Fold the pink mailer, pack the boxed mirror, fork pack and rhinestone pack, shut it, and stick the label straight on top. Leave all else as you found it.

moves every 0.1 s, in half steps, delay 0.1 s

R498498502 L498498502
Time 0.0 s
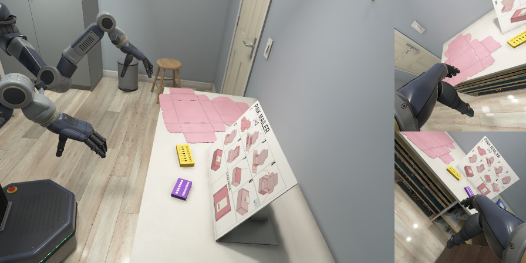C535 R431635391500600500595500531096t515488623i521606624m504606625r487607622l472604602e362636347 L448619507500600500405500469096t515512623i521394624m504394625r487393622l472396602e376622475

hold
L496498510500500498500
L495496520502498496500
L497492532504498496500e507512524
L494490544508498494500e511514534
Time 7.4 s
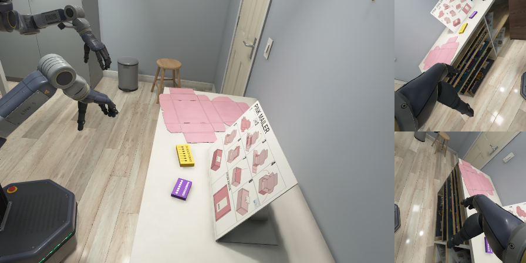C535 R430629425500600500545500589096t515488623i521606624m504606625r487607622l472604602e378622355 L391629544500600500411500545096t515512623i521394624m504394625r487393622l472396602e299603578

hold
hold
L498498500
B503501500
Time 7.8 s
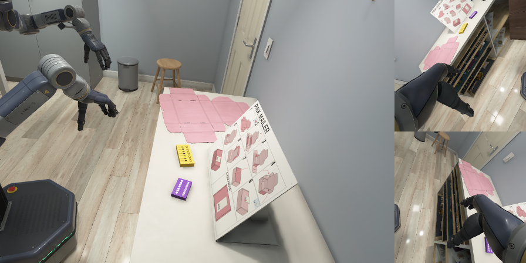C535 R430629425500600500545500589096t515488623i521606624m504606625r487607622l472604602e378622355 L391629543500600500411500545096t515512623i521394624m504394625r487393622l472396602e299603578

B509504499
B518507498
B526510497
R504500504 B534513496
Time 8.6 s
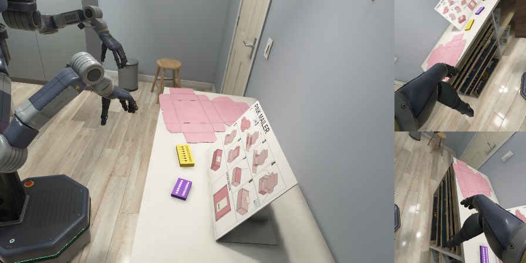C535 R449629439500600500547500588096t515488623i521606624m504606625r487607622l472604602e398622372 L413629558500600500412500547096t515512623i521394624m504394625r487393622l472396602e324603596

B557522493
B559523493
B560523493
B558522493
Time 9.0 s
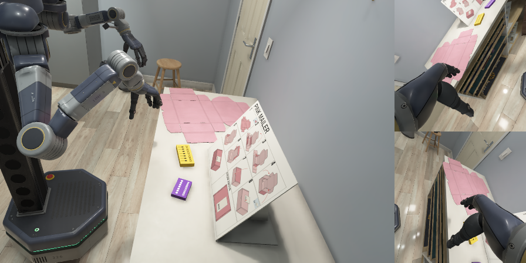C535 R468629451500600500549500587096t515488623i521606624m504606625r487607622l472604602e413622384 L434629571500600500413500549096t515512623i521394624m504394625r487393622l472396602e343603609

B556521493
B553520494
R496498498500500498500 B548519494
B543517495
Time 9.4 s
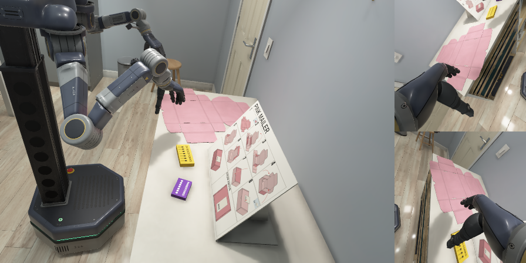C535 R489629465500600500550500586096t515488623i521606624m504606625r487607622l472604602e432622398 L457629586500600500414500551096t515512623i521394624m504394625r487393622l472396602e367603625

R496498498 B537514496
B529512496
B521509497
B513505498
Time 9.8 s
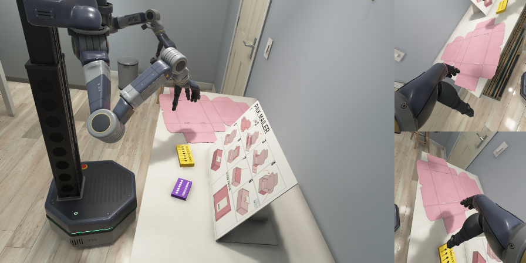C535 R504629475500600500552500586096t515488623i521606624m504606625r487607622l472604602e447622409 L474629596500600500415500552096t515512623i521394624m504394625r487393622l472396602e385603637

hold
hold
hold
hold
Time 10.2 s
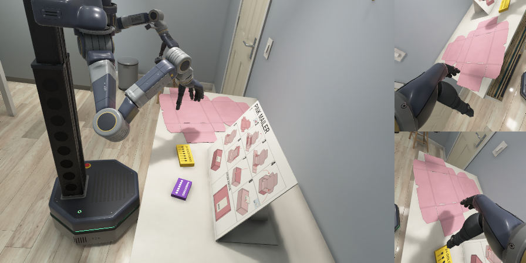C535 R505628475501600500552500585096t515488623i521606624m504606625r487607622l472604602e448622410 L475629596500600500415500552096t515512623i521394624m504394625r487393622l472396602e386603638

hold
E502502
E517513
E539531
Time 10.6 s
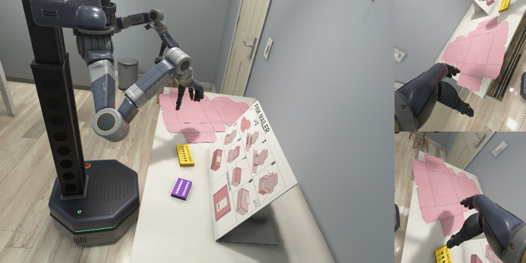C535 R505629475500600500552500586096t515488623i521606624m504606625r487607622l472604602e448622410 L476629597500600500415500552096t515512623i521394624m504394625r487393622l472396602e387603638

R496498498 E555544
E551541
hold
hold
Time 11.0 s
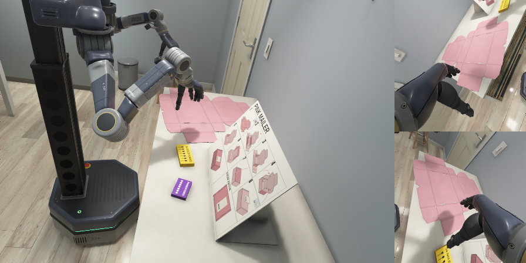C535 R505628475500600500552500585096t515488623i521606624m504606625r487607622l472604602e448622410 L476629597500600500415500552096t515512623i521394624m504394625r487393622l472396602e387603638

hold
hold
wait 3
Rm500499500
Ri498500500m500488501r500494501l500499500
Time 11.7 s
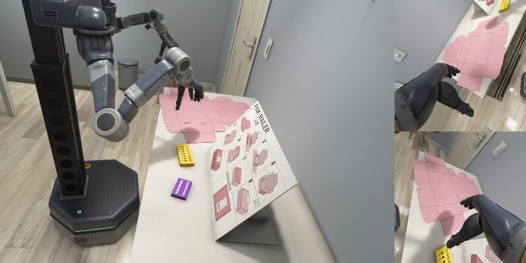C535 R505629475500600500552500585096t515488623i521606624m504606625r487607622l472604602e448622410 L476629597500600500415500552096t515512623i521394624m504394625r487393622l472396602e387603638

Ri496500500m500457488r500467498l502482507
Ri495500500m501442464r502438474l505451500
Rm502456455r502445453l507438474
Ri498500500m502480465r503469452l505456455
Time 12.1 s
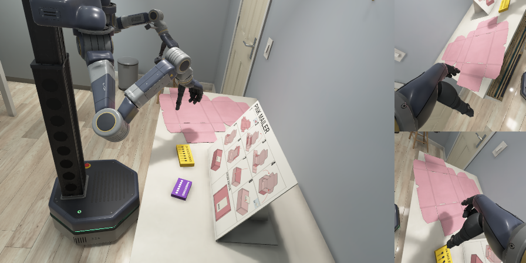C535 R505629475500600500552500585074t515488623i516605624m505548593r489546598l476555602e448622410 L476629597500600500415500552096t515512623i521394624m504394625r487393622l472396602e387603638

Rm501495485l503484459
Rm501498493r500499491
Rm500500495
R491508513500502500500t500507501i500493501r500501496l500500497 L509508486500508500500
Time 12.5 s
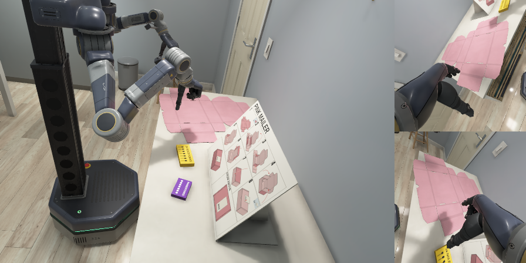C535 R505629475500600500552500585072t515488623i516605624m506543577r490540570l479539562e448622410 L476629597500600500415500552096t515512623i521394624m504394625r487393622l472396602e387603638

R473528542502510498500t500512501i500489501 L537528460500524500500
R461542563502514498500t500513501i500488501 L557544440502536500500
R459546569502514498500t500511498i499487492 L564548433502540500500
R457546569502514498500t500511492i500486487 L563548433500540500500e599508485
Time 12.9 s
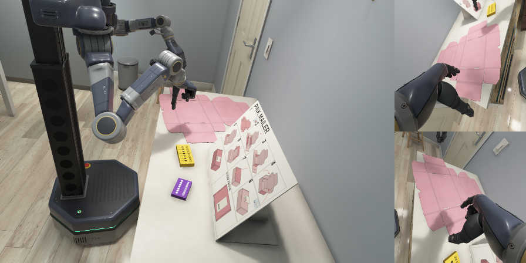C535 R499635485501600501558498581053t515500624i516593625m506544574r490540567l478539559e446628413 L485636587499600501427499568096t515512623i521394624m504394625r487393622l472396602e398605638

R456546569502516498500t501513483i501488483 L563546433500540500500e599506477
R456546569503516496500t500510485i500497493 L561546433502542500500e600508467
R457546569503514496500t499504491i500497495 L561548433502540498500e598508459
R458546567502514498500t499501500i500499499 L563548433500540498500e596506450
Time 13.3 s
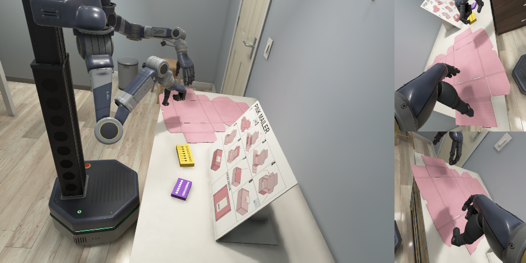C535 R490646501503600503567496574032t516515609i516579610m506544574r490540567l478539559e441638422 L499647572498600502452498588096t515512623i521394624m504394625r487393622l472396602e420607632

R457546569502516498500t500508500i501490496m500500498r500500498l501501499 L562546435500540500500
R457546569503516496500t500503499i500498500m500499500r500500499l501500500e483528543 L550536447500532500500
R458546567501514496500t501510496i501492497m500500498r500500497l501500499e490524541 L522518472500516498500
R467536554500512498500t500497498i499504500m500500501r500500501l500500501e491518535
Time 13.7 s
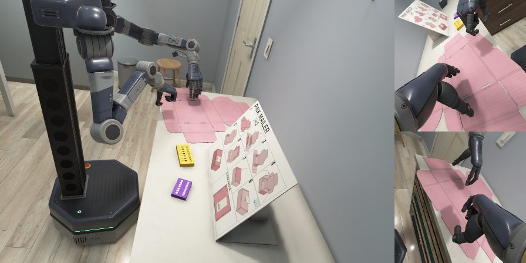C535 R481657516504600504575494565024t515520608i516573607m506543573r490540566l479539559e436645432 L511656560498600503476497597096t515512623i521394624m504394625r487393622l472396602e440608621

R480516529500506498500m500500501r500500501e494508519
L498498502
hold
Rt500499500
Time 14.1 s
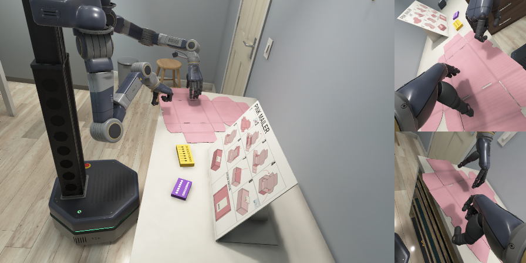C535 R478660522506600504578493562028t516517606i516576607m506543574r490540566l478539559e435648437 L511656560499600503477497597096t515512623i521394624m504394625r487393622l472396602e441608620

hold
hold
R496500497
hold
hold
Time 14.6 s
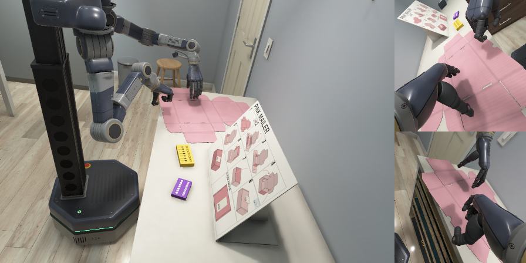C535 R478660522505600504578493562028t516517607i516577607m506543574r490540566l478539560e435647436 L511656560499600503477497597096t515512623i521394624m504394625r487393622l472396602e441608620

hold
R508532502 L499536494
R514560503 L502568490
R510544500 L502562492
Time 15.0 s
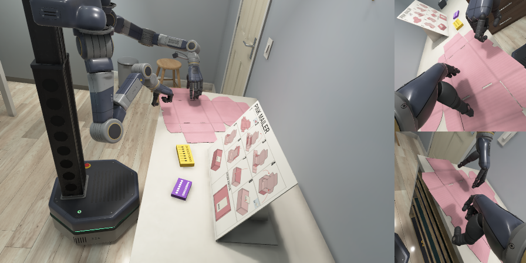C535 R479663522505600504578493563028t516517607i516577607m506543574r490540566l478539560e435647435 L512659560499600502476497597096t515512623i521394624m504394625r487393622l472396602e441610619

L499540496e500514492
L498530498e499508496
R496498499 L498528502
L496528501
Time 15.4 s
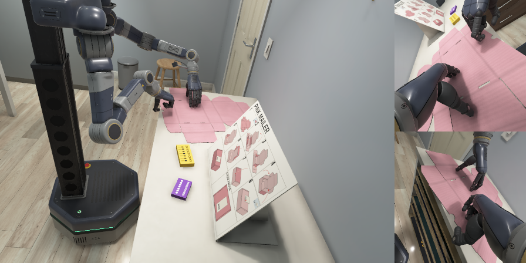C535 R480669522505600504578493563028t516517607i516577607m506543574r490540566l478539560e435645432 L512669558500600501476499597096t515512623i521394624m505395624r487393622l472396602e440614617

Lm499499502
hold
hold
Lm499499503
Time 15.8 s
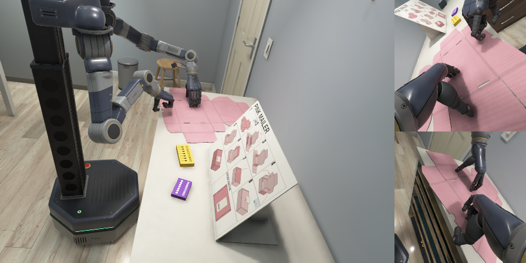C535 R480669522506600504578493563028t516517607i516577607m506543574r490540566l478539560e435646432 L512669558502600499476502597096t515513623i521394624m505394624r487393622l472396602e439615617

hold
R502500498 Lm498498503
hold
R502500498
hold
Lt500499500
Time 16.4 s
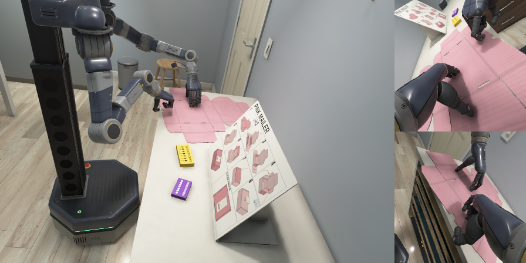C535 R480669522506600504578493563028t516517607i516577607m506543574r490540566l478539560e435646432 L512669558502600498476502597096t515513623i521394624m505394625r487393622l472396602e439615617

Lm498497502
R504510501 L498526500
R510530502 L498530500
R516534501 Lm497497502
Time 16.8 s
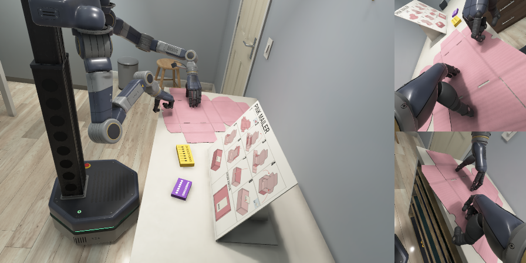C535 R480670522506600504578493563028t516517607i516577607m506543574r490540566l478539560e436646432 L512669559502600498476503597096t515512623i521394624m505394625r487393622l472396602e439616617

R522518502 L496530497511500506500
R520502502
R510496500 Lm497497501
R500494498
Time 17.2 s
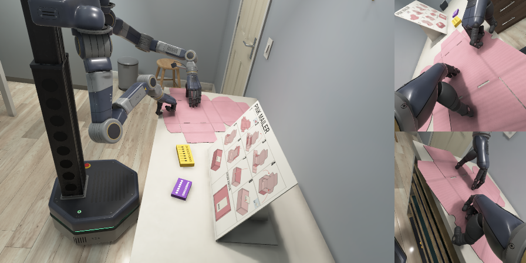C535 R484673523505600504578493563028t516517607i516577607m506543574r490540566l478539560e436646433 L512669559502600497476503597096t515512623i521394624m504394626r487393622l472396602e439616617

R491496496 L498530498
R489502496
R495508497 Lt500498500m497497501
R504508499 Lt501498500
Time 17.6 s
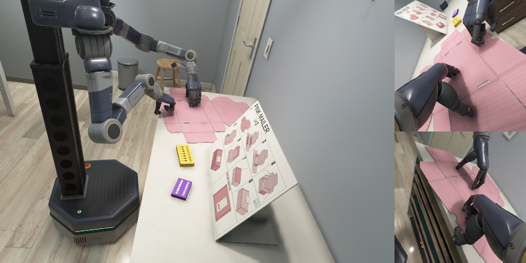C535 R482673523506600504578493563028t516517607i516577607m506543574r490540566l478539560e436645432 L512669559502600497476503597096t515512623i521394624m504394626r487393622l472396602e439616617

R514506501 Lt501497500
R518506502
Re494504509 Lt501496501
R506502499
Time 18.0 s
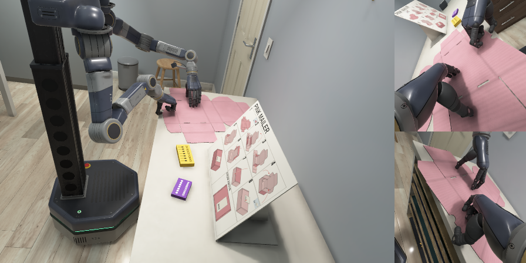C535 R484673523506600504578493563028t516517607i516577607m506543574r490540566l478539560e436646433 L512669559502600498476503597096t515512622i521394624m504393625r487393622l472396602e439616617

R504494499502500498500 Lm496498501
R504488499505500497500
R504482499505500497500
R506478499503500496500
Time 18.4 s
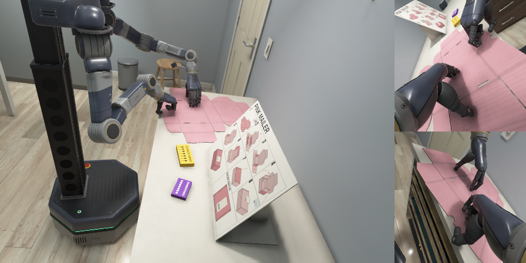C535 R484671523507600506578491562029t516517607i516577607m506543574r490540566l478539560e435646433 L512669559502600498477503597096t515512622i521394624m504393625r487393622l472396602e439616617

R508478500503500496500
R510476500
R512474500
R518474500
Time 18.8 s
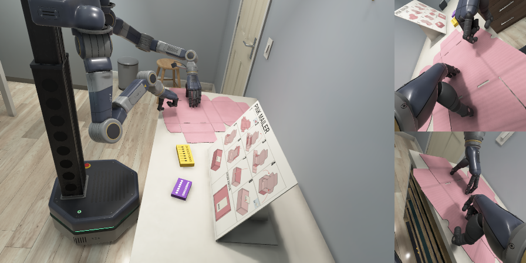C535 R486666523509599507577488562028t516517607i516577607m506543574r490540566l478539560e435646434 L512669559502600498477503597096t515511622i521394624m504393625r487393622l472396602e439616617

R524474501498500502500
R529476500497500504500
R531480498497500504500
R538484495497500504500
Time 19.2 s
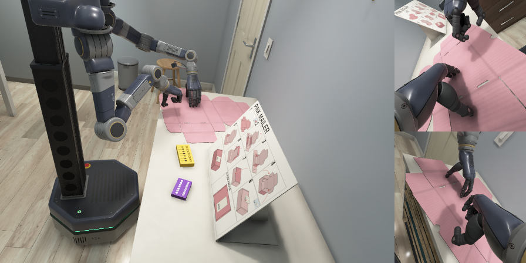C535 R491660524507600505578491562028t516517607i516577607m506543574r490540566l478539560e440648441 L512669559502600498477502597096t515511622i521394624m504393625r487393622l472396602e439616617

R544486497497500504500
R548490495
R549496491 Lm497498502
R547504487
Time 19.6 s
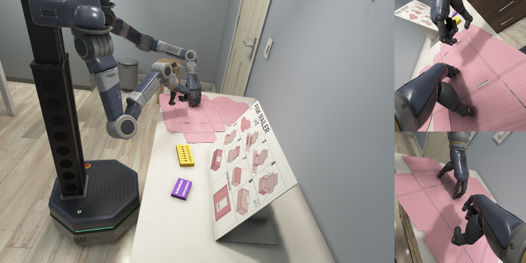C535 R500657523506600504578493563028t516517607i516577607m506543574r490540566l478539560e448645441 L512669559502600498477503597096t515511622i521394624m504393625r487393622l472396602e439616617

R548514485
R544520482502500498500
R541522480505500495500
R533520480506500493500 Lm496498502
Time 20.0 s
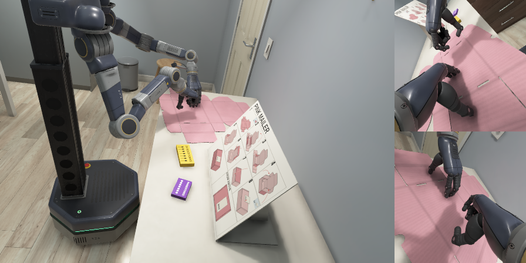C535 R511661519507600506578491562028t516517607i516577607m506543574r490540566l478539560e449644439 L512669559502600498477503597096t515511622i521394624m504393625r487393622l472396602e439616617

R521516486506500493500
R514510493505500495500
hold
R503502496
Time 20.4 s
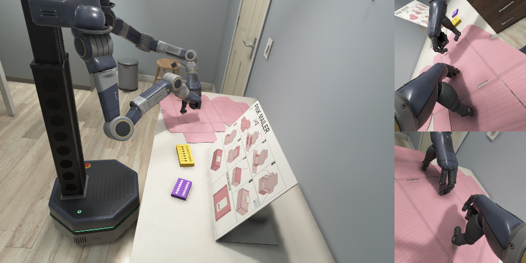C535 R514663518511599509577486562028t516517607i516577607m506543574r490540566l478539560e446645439 L512669559502600498477503597096t515511623i521394624m504394625r487393622l472396602e439616617

hold
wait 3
R502504498
hold
hold
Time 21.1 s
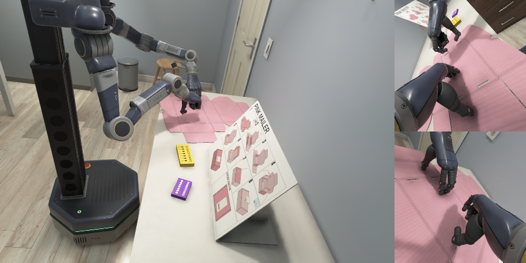C535 R514663518511599509577486562028t516517607i516577607m506543574r490540566l478539560e445645439 L512669559502600498477503597096t515511623i521394624m504394625r487393622l472396602e439616617

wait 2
Lm496498501
hold
R502494498
R498460500
R485430501e543478490
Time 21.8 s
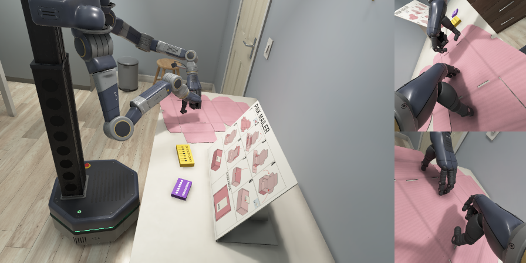C535 R514659518511599509577486562028t516517607i516577607m506543574r490540566l478539560e447644438 L512669559502600498477503597096t515511623i521394624m504394625r487393622l472396602e439616617

R454442507498500502500
R422472511497500505500
R405492513497500505500
R403502513495500505500e462520517
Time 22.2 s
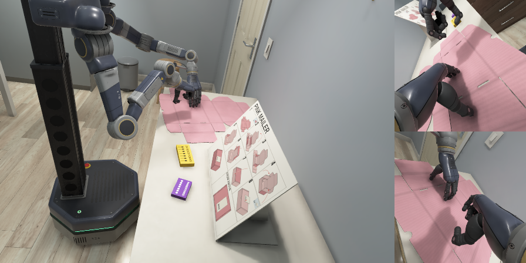C535 R501651519509599507577488562028t516517607i516577607m506543574r490540566l478539560e449644439 L512669559502600498477503597096t515511623i521394624m504394625r487393622l472396602e439616617

R408514512494500507500e456520516
R418528510e447520510
R450554506e451508482
R482574500500500502500e472490456
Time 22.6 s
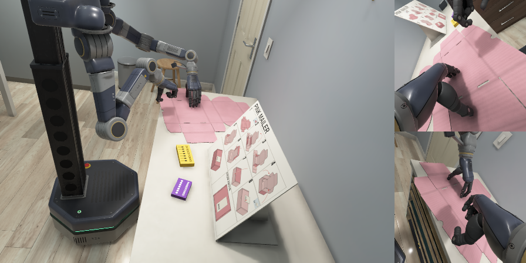C535 R482655522506600505578492562028t516517607i516577607m506543574r490540566l478539560e438649442 L512669559502600498477503597096t515511623i521394624m504393625r487393622l472396602e439616617

R496560497e491486464 Lm497498502
R500526498e498494487
Re500498500
hold
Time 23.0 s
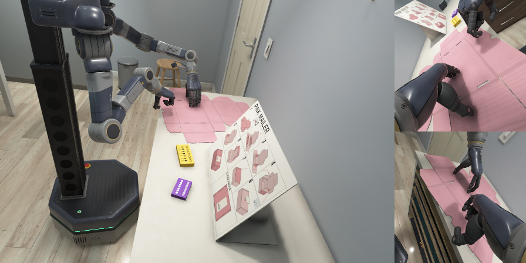C535 R480665522506600504578493562028t516517607i516577607m506543574r490540566l478539560e435647435 L512669559502600498477503597096t515511623i521394624m504394625r487393622l472396602e439616617

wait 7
Lt501497501
hold
hold
hold
hold
hold
hold
Lm497497501
hold
hold
hold
hold
hold
hold
Lm498497502
Lt502498500
hold
Lt501498500
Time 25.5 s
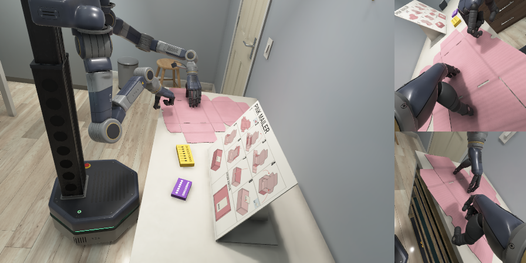C535 R480665522506600504578493562028t516517607i516577607m506543574r490540566l478539560e435647435 L512669559502600498477503597096t516510623i521394624m504393625r487393622l472396602e439616617

Lt501497501m497498501
R502506498
R504526499
R506546499
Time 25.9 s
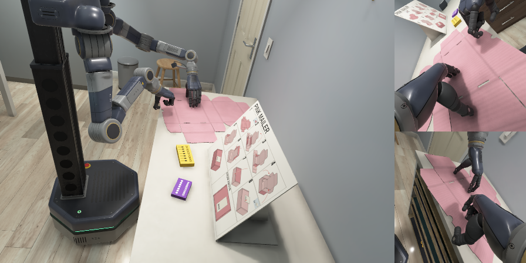C535 R480666522506600504578493562028t516517607i516577607m506543574r490540566l478539560e435647435 L512669559502600498476503597096t516511623i521394624m504394625r487393622l472396602e439616617

R506544499 Lm496498501
R508530502
R518514504
R524506505 Lt501497500
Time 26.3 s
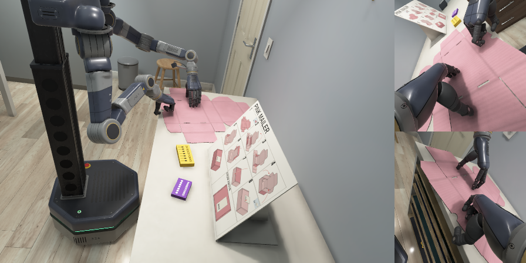C535 R482673523506600504578493562028t516517607i516577607m506543574r490540566l478539560e435645432 L512669559502600498477502597096t515510623i521394624m504394625r487393622l472396602e439616617

R520502502
R508498500 Lt501497501
R496496497 Lm497498502
R487498495500500500500
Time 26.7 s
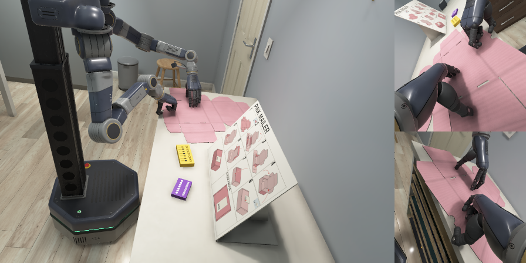C535 R484673523505600504578493562029t516516607i516577607m506543574r490540566l478539560e435646434 L512669559502600498477502597096t515511623i521394624m504394625r487393622l472396602e439615617

R489506494 Lt501496501
R498510498
R512508502
R520508504
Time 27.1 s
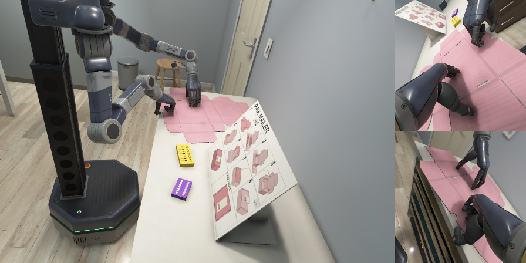C535 R482673523506600504578493562028t516517607i516577607m506543574r490540566l478539560e435645432 L512669559502600498477503597096t515510623i521394624m504394625r487393622l472396602e439616617

R518508502
R510506500
R506500499500500498500e494502501
R506494499503500496500e493500496
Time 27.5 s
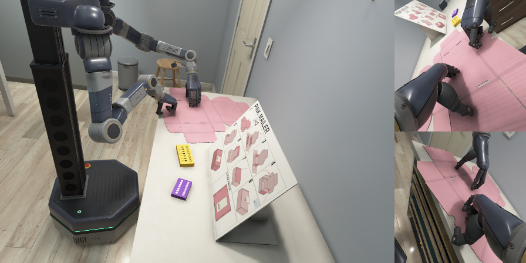C535 R484673523506600504578493562029t516516607i516577607m506543574r490540566l478539560e435646434 L512669559502600498477503597096t515510623i521394624m504393625r487393622l472396602e439616617

R506488499505500497500
R507482497505500497500 Lt501498500
R510476500503500496500t499502499
R512474500503500496500 Lm498498501
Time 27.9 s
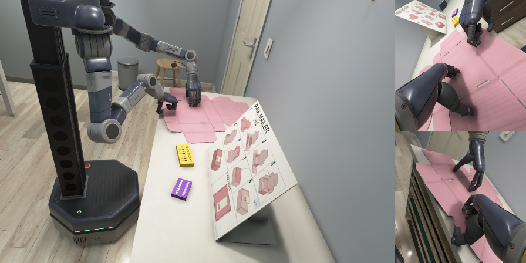C535 R485670523508599506578490562030t517516607i516577607m506543574r490540566l478539560e435646433 L512669559502600498477503597096t515510623i521394624m504393625r487393622l472396602e439615617

R514472501 Lm498498501
R518470502
R524470505500500500500t499503498
R528472504498500502500
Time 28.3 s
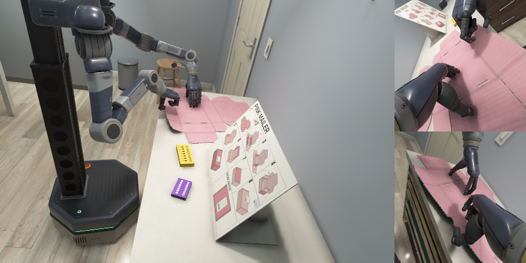C535 R488664523509599507578489562030t517515608i516577607m506543574r490540566l478539560e436648437 L512669558502600498476502597096t516510622i521394624m502391625r487393622l472396602e439615617

R533476500497500504500t499504497 Lm500501502
R537480499497500504500t498504497 Lm501502502
R543484499497500504500
R549488498497500504500t497503498 Lm502503502
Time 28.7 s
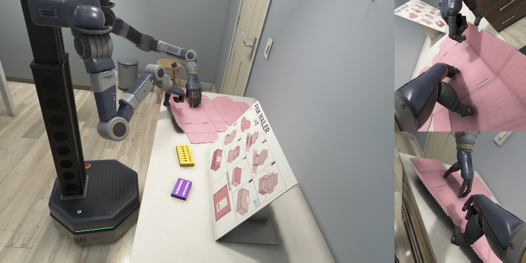C535 R494659523506600505578492562028t518517606i516577607m506543574r490540566l478539560e443647442 L513669558502600499475502597096t516509623i521394624m501391625r487393622l472396602e439615617

R555496493 Lm503504502
R558506487
R554514484t496501499 Lm504506503
R548516483t497500499 Lm504506503
